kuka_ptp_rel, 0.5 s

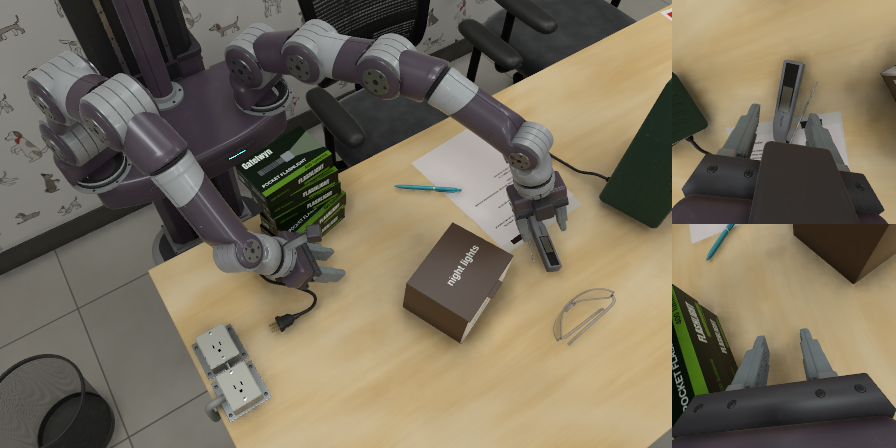R joints -19 27 37 80 75 41 55, 477 104 41, 9 70 -71, 99 -13 0, 41. L joints 26 65 1 42 -7 51 -49, 637 489 52, 27 23 -93, -39 -86 -33, 60. Torso joints 532. Camera 944 -144 954, -49 28 -83, 53 85 -3

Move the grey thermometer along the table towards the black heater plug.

L: PTP_REL {A1 0.90, A2 3.75, A3 -0.40, A4 -2.55, A5 2.87, A6 0.01, A7 -2.35}
